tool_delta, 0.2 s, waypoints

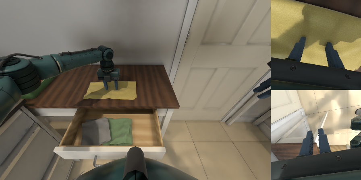R 414 240 255, 0 97 26, -1 26 -97, 13. L -139 409 476, 0 100 1, 100 0 0, 47. Base. Head 0 42. Camera 1279, 0 67 74, 100 0 0

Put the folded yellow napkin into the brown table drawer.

R500500500 L500500501 B500500500
